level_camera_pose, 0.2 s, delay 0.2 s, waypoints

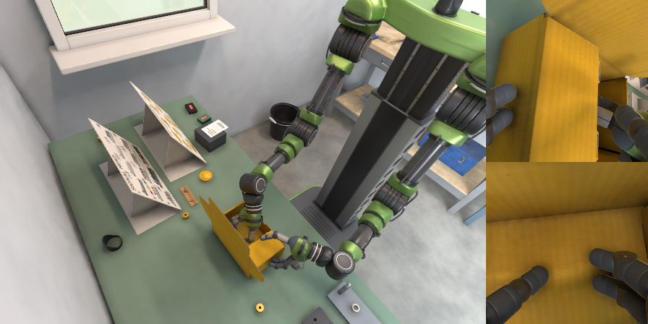R 59 1008 474, -36 91 -20, -59 -6 81, 35, tips 0 -25 144, 12 27 146, -12 29 144. L 165 930 386, -81 57 16, -41 -74 54, 86, tips 0 51 146, 12 -51 147, -12 -54 146. Base. Camera 1829, 6 76 64, 100 -8 0
R515752368464591480441494581035t500500500i500500500m500500500 L541733347419557516459426554086t500500500i500500500m500500500 B500500500

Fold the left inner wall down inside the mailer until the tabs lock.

R515755369465592480441495581038t500497501m500498502 L541734347419556517459425553084t500499501i500499500m500503502
